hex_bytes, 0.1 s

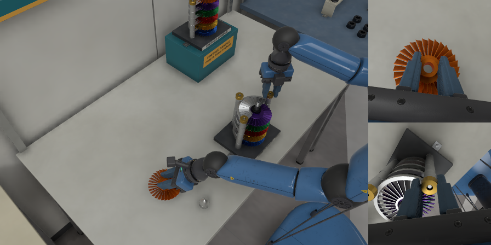R 292 810 773, 0 100 0, 100 0 7, 26. L -70 926 496, -69 71 16, 23 0 97, 29. Base. Camera 1004, -1 78 62, 100 1 0

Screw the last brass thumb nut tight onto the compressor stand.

800800800801801ADBFFF800800800800800800FFF800800800
